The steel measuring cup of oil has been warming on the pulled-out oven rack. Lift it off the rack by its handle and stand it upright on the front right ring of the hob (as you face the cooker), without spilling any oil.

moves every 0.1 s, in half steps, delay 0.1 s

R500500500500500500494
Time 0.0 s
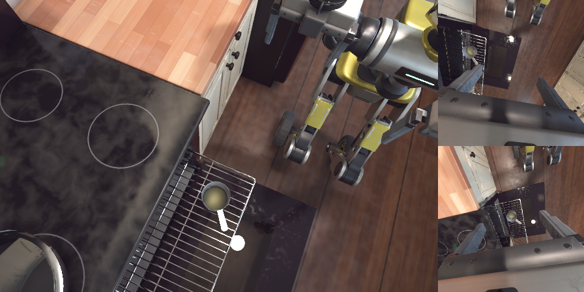C571 R550613340500600500592500460110e556592403 L601619292500600500592500460110e662594317

R498504509498500501500
R495508520494498502493
R490518545489498505500
R486530567482496509494
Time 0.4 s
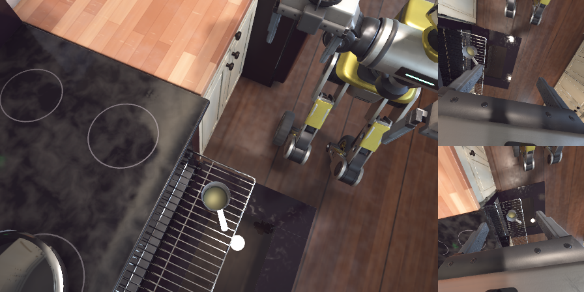C571 R549614343499600497592500461097e555594406 L601619292500600500592500460110e662594317

R482542580477492513500
R482554582475490515494
R485560563475488514500
R490556536478486510500e456612536
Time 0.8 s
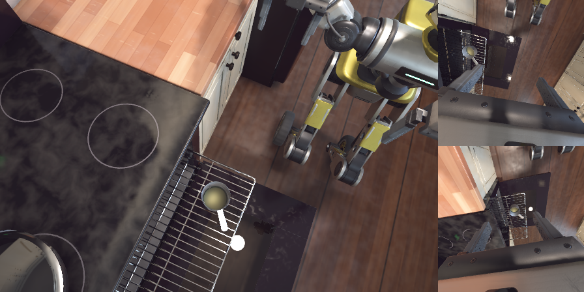C571 R545626361489597477594503467085e543619428 L601618292500600500592500460110e662594317

R493552519483486507493e471592521
R498546507487486504500e474578505
R501542496488488501500e475568493
R501540487490488501494e484554494
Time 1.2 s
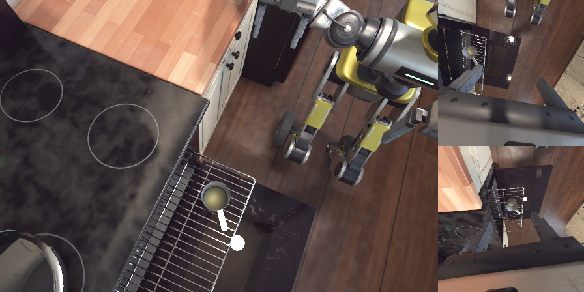C571 R544635363488593465597503475078e538634430 L601618292500600500592500460110e662594317

R502544472490484501500e502536514
R504554457489480499493e516518527
R502560441494480508500
R498558428499482519494
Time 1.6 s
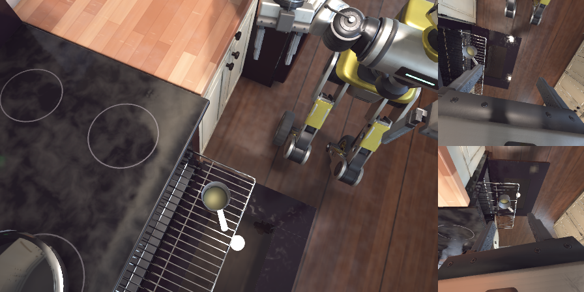C571 R545645356492590457599502487065e538643432 L601618292500600500592500460110e662594317

R492552423506486527500
R488544431511492532494
R489536441511500532500e443558360
R491532448510504528497e469530392 Le498502501
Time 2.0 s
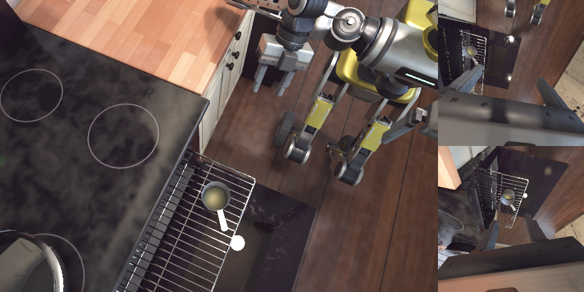C571 R543656340478589461597523497053e528648416 L601619292500600500592500460110e662594317

R495532454510506526500e486496431 Le498506501
R493534454510506526500e493482446 Le500506500
R494546450510508528500e495478441 Le500500500
R496558443511510532500e497472432
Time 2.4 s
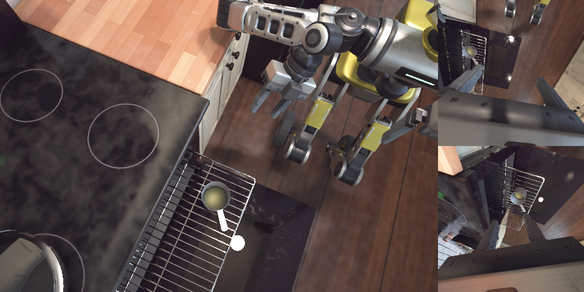C571 R541665329456585470589545494050e524649394 L601618292500600500592500460110e662594317

R497566438511512532500e501474418
R496570437509512533500e510478405
R498576436508512535500e516482397
R498580436508512535500e523486393
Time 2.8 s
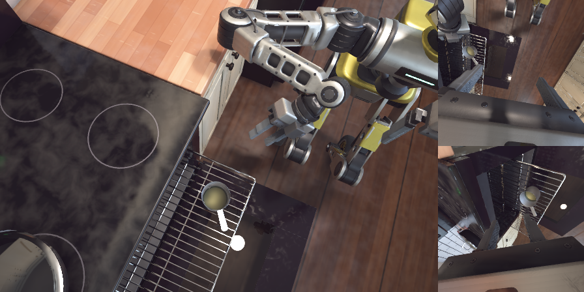C571 R541677317436574480577564492050e524645380 L601619292500600500592500460110e661594318

R498582436508510535500e534494388
R496584437506510536500e544502387
R497586438506508536500e555510388
R497588438508506535500e570510388
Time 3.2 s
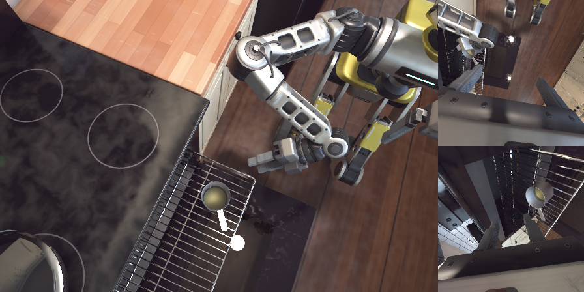C571 R540696301415552490553584490050e534644351 L601619292500600500592500460110e662594318

R495588439506504536500e576526397
R494588442506502536500
R490590445506498536500
R489590447508494535500
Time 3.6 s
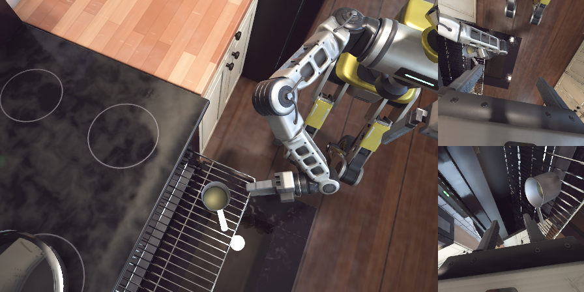C571 R538711290405530494531595493050e547649335 L601618292500600500592500460110e661595318

R488588449508492533500
R485586454507490531500
R486570467505490526500
R490550478504492515500e534566503
